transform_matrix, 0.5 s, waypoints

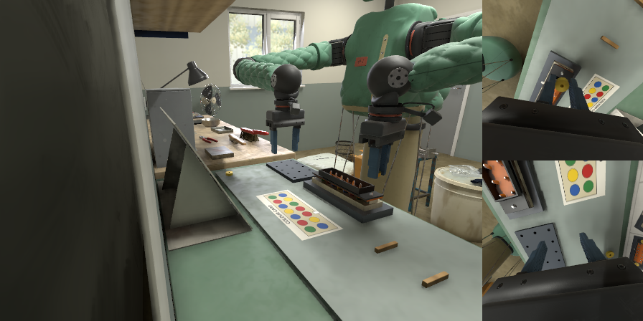R 775 128 990, 0 -1 -100, 98 -20 0, 64. L 739 410 985, -1 0 -100, 100 5 -1, 26. Base. Camera 1299 706 1193, -50 -81 -30, -84 54 -3
right matrix: 0.198 0.980 -0.004 0.775 0.980 -0.198 -0.006 0.128 -0.006 -0.003 -1.000 0.990; gripper: 0.064
left matrix: -0.052 0.999 -0.006 0.739 0.999 0.052 -0.001 0.410 -0.001 -0.006 -1.000 0.985; gripper: 0.026
base: 0.000 0.000 0.000

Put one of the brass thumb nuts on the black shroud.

right matrix: 0.202 0.979 -0.002 0.774 0.979 -0.202 -0.004 0.129 -0.004 -0.001 -1.000 0.991
left matrix: -0.042 0.999 -0.001 0.739 0.999 0.042 0.001 0.409 0.001 -0.001 -1.000 0.983; gripper: 0.000
